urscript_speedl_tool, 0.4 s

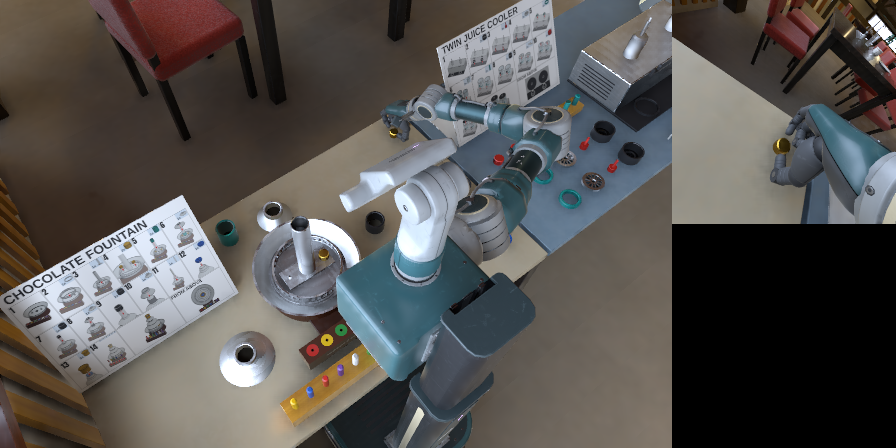R 135 1211 1030, -5 100 -4, -59 1 81, 20, tips 17 22 107, 17 71 107, 6 43 74, -10 40 66, -22 39 59. Base. Camera 1222, -3 86 51, 100 3 0

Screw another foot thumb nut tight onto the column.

speedl(in_tool([-0.001, 0.000, 0.018, 0.00, 0.00, 0.00]), a=5)
rq_move(233)
set_thumb([-0.001, 0.002, 0.000])
set_index([0.001, -0.010, 0.002])
set_middle([0.000, 0.000, 0.000])
set_ring([0.000, 0.000, 0.000])
set_little([0.000, 0.000, 0.000])
set_base([0.000, 0.000, 0.000])
